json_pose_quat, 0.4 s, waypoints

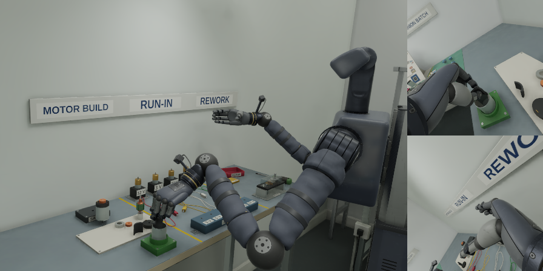R 596 -188 1144, 9 100 -1, 99 -9 9, 96, tips 15 -12 123, 21 106 124, 4 106 125, -13 107 122, -28 104 102. L 507 444 911, 24 20 -95, -24 -94 -26, 0, tips 15 -38 124, 17 -53 125, 6 -45 62, -10 -43 56, -22 -42 51. Base. Camera -36 1206 1374, 46 -86 -21, -88 -48 6
{"right": {"position": [0.596, -0.188, 1.144], "rotation": [0.452, -0.502, -0.501, -0.541], "gripper": 0.096, "thumb": [0.015, -0.012, 0.123], "index": [0.021, 0.106, 0.124], "middle": [0.004, 0.106, 0.125], "ring": [-0.013, 0.107, 0.122], "little": [-0.028, 0.104, 0.102]}, "left": {"position": [0.507, 0.444, 0.911], "rotation": [0.116, -0.978, 0.138, -0.105], "gripper": 0.000, "thumb": [0.015, -0.038, 0.124], "index": [0.017, -0.053, 0.125], "middle": [0.006, -0.045, 0.062], "ring": [-0.010, -0.043, 0.056], "little": [-0.022, -0.042, 0.051]}, "base": [0.000, 0.000, 0.000]}

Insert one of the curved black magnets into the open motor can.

{"right": {"position": [0.596, -0.187, 1.144]}, "left": {"position": [0.507, 0.446, 0.906], "rotation": [0.037, -0.986, 0.130, -0.101], "thumb": [0.015, -0.041, 0.123], "index": [0.017, -0.050, 0.124], "middle": [0.006, -0.044, 0.063], "ring": [-0.011, -0.044, 0.055]}}
